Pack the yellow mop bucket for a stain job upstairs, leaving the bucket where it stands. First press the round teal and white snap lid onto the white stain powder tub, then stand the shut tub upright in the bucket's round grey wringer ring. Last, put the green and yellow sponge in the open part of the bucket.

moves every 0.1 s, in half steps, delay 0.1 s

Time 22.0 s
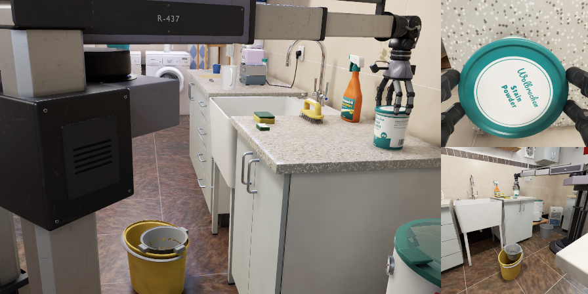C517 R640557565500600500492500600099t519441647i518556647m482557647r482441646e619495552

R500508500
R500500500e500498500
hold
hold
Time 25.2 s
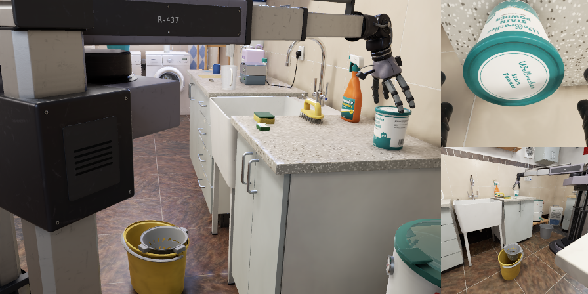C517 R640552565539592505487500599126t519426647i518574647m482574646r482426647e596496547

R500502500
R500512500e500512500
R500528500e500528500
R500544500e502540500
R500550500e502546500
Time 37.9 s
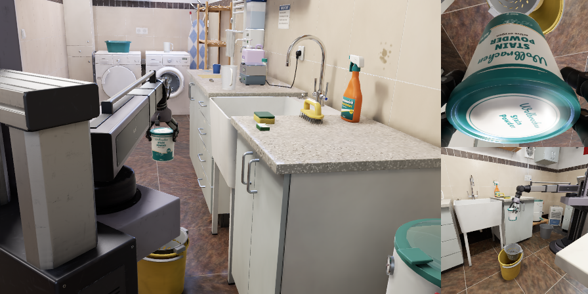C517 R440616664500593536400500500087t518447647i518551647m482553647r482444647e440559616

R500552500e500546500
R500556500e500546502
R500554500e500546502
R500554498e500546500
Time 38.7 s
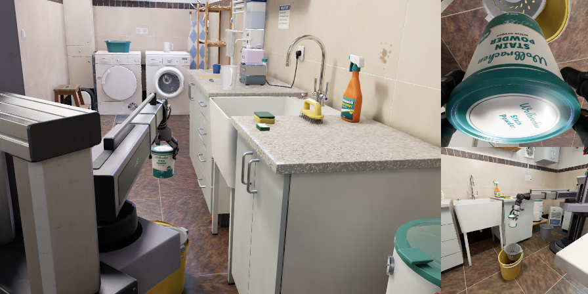C517 R440636664500593536400500500087t518447647i518551647m482553647r482444647e440579616

R500554500e500546502
R500554498e500546500
R500550498e500546498
R500546498e501546494
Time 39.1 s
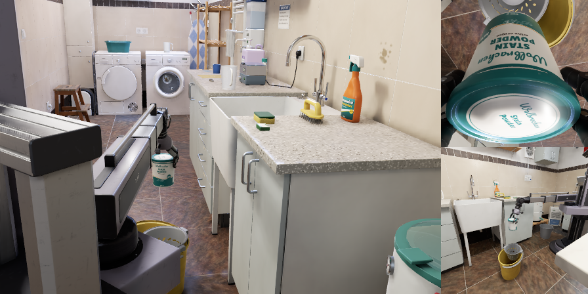C517 R440645664500593536400500500087t518447647i518551647m482553647r482444647e440586616

R500536500e499542494
R500526500e500530496
R500516500e500520498
R500510498e500514500
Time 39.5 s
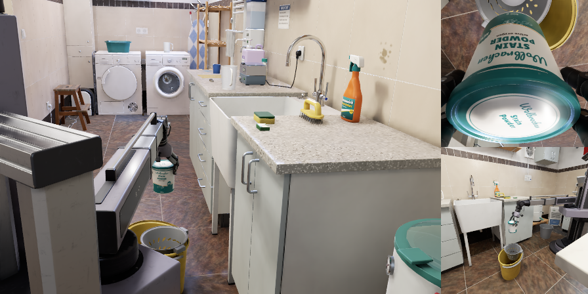C517 R440653664500593537400500500087t518447647i518551647m482553647r482444647e440595616

Re500506500
hold
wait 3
R500502500e498506498
R500510500e498514498
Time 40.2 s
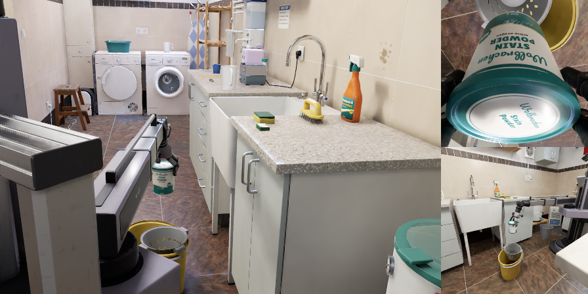C517 R440653664500593537400500500087t518447647i518551647m482553647r482444647e440596616

R500518498e498522498
R500526498e500530496
R500532498e500536498
R500540500e500540500
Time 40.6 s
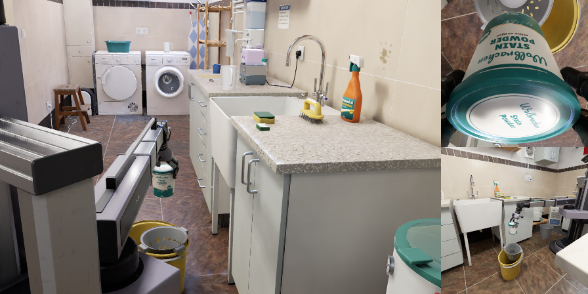C517 R440658664500593537400500500087t518447647i518551647m482553647r482444647e440601616

R500548500e500544502
R500554500e500546504
R498556498e500548504
R498554498e500546502
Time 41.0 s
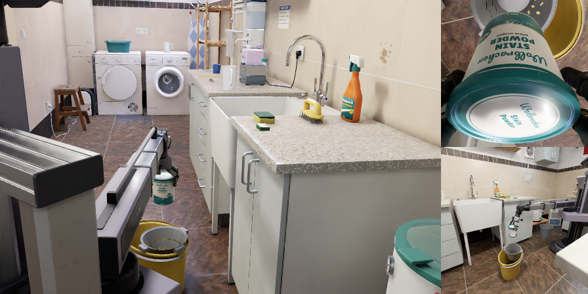C517 R440668664500593536400500500087t518447647i518550647m482553647r482444647e440611616

R500554498e500546502
R500554500e500546502
R500554500e500546502
R500554500e500546502
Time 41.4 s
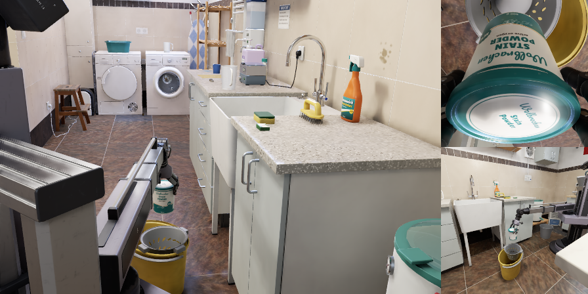C517 R440677664500593536400500500087t518447647i518551647m482553647r482444647e440619616

R500554500e500546500
R500554500e500546500
R500554498e500546500
R500554498e500546500
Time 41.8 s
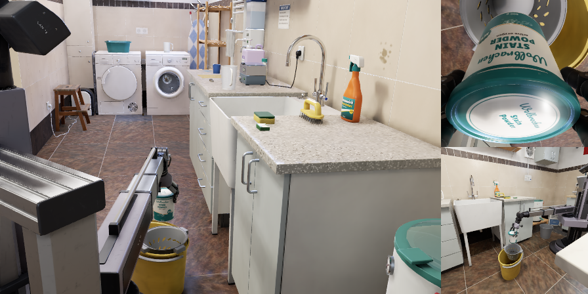C517 R440687664500593536400500500087t518447647i518551647m482553647r482444647e440628617

R500554498e500546500
R500554500e500546502
R500554500e500546502
R500554500e500546500
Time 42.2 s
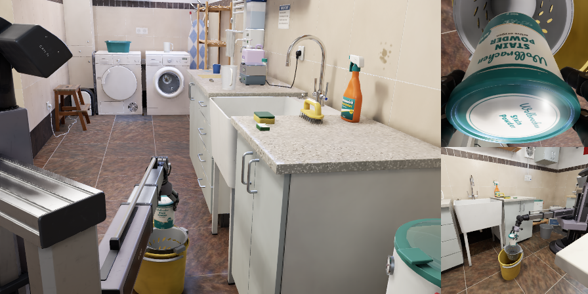C517 R440698664500593536400500500087t518447647i518551647m482553647r482444647e440641617

R500554498e500546500
R500552498e500546500
R500554500e500546500
R500552500e500546502
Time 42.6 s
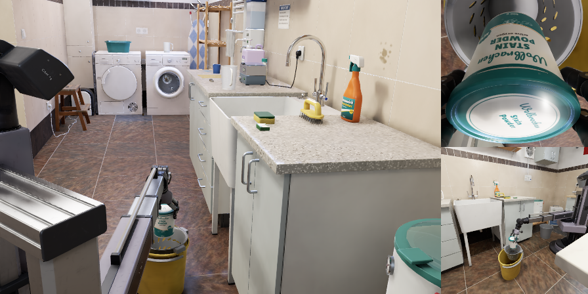C517 R440709664500593536400500500087t518447647i518551647m482553647r482444647e440651616

R500554500e500546502
R500554498e500546500
R500556500e500546502
R500552498e500546500
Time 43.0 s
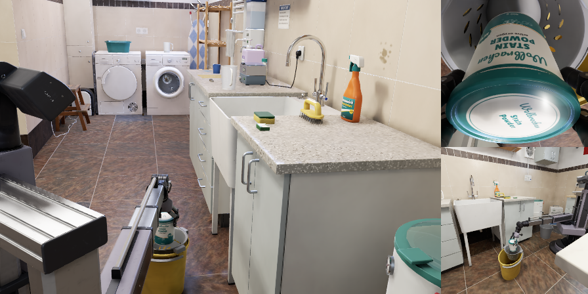C517 R440718664500593536400500500087t518447647i518551647m482553647r482444647e440661617

R500556500e500546500
R500552500e500546500
R500552500e500546500
R500554498e500546500
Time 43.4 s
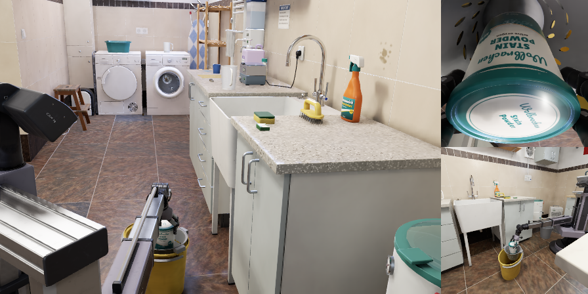C517 R440728664500593536400500500087t518447647i518551647m482553647r482444647e440671616

R500554498e500546500
R500550500e500546500
R500546500e498546496
R500536500e499542494
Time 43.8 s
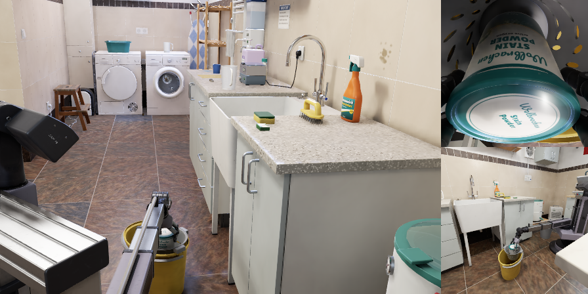C517 R440737664500593536400500500087t518447647i518551647m482553647r482444647e440679616

R500528498e498532496
R500516498e500520498
R500508500e500512500
R500502500e500506502
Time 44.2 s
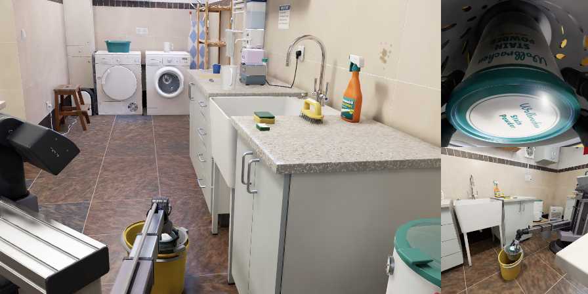C517 R440743664500593537400500500087t518447647i518551647m482553647r482444647e440685616

Re500504500
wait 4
R500502500
R500504500
R500506500e500510498
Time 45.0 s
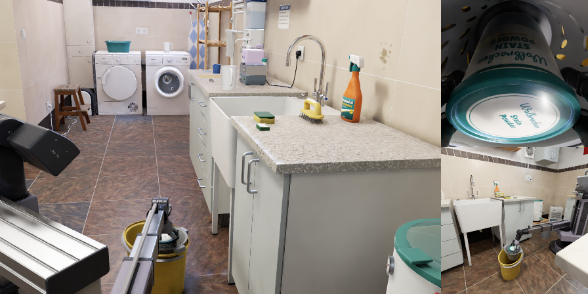C517 R440743664500593537400500500087t518447647i518551647m482553647r482444647e440686616

R500506498e498510496
R500508498e498512496
R500508500e500512498
R500508500e500512498
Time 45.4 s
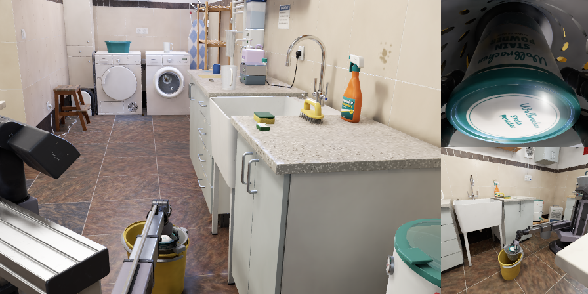C517 R440744664500593537400500500087t518447647i518551647m482553647r482444647e440687616

R500496500
hold
R500496500
hold
